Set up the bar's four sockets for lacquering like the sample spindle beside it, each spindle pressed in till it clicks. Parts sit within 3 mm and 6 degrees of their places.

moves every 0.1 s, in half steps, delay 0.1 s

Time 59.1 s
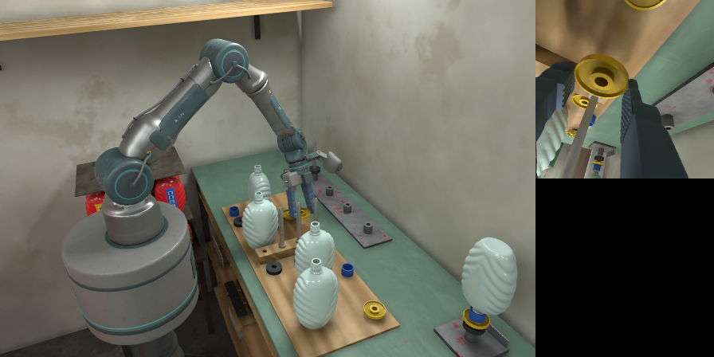C529 R530691544525591466580500560057e463557530

R519420580500466502500
R518426584500464502500
R515430589500462502500
R513436593501460504500
R512440595501460504500
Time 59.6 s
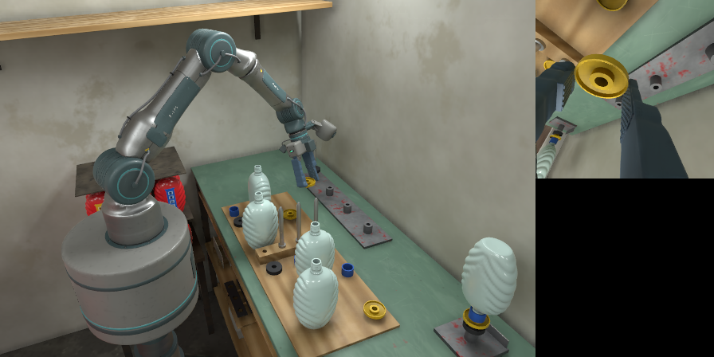C529 R534672566532591475557502582057e456553533

R512446599500460502500
R512448601502460502500
R511454604502460502500
R509458604502460500500
R509464606504462499500
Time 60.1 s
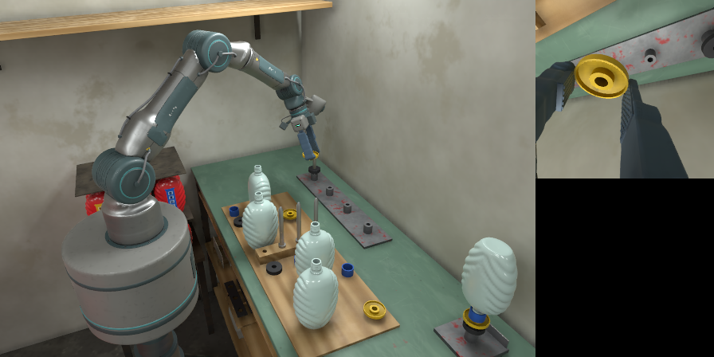C529 R538659592537592487525504597057e454557541

R509466608504462497500
R512474609506464497500
R512480609506468497500
R511490607505472495500
R512498597505478495500
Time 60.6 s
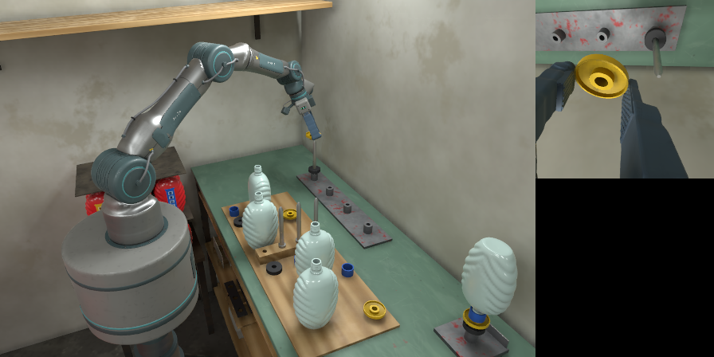C529 R541653621540592501494502600057e455570551

R508506574503486495500
R506510544504494497500
R501506518
R498500502
hold
